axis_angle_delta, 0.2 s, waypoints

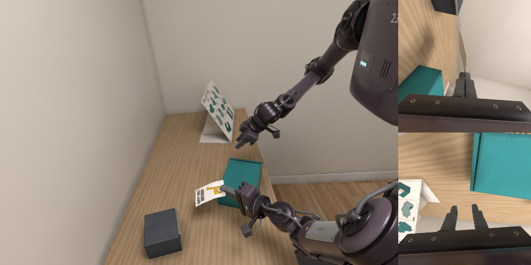R 448 -233 980, 53 -27 -80, 12 96 -24, 30. L 496 26 960, 82 -56 -13, 17 3 98, 0. Base. Camera 435 541 1494, 20 -84 -50, -98 -17 -11

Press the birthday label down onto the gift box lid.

right position: 3.2 2.2 -0.1; rotation: -0.02 0.66 -0.75 4.7
left position: -3.8 -2.8 0.0; rotation: 0.01 -0.11 -0.99 4.0; gripper: 0.0
base: 0.0 0.0 0.0
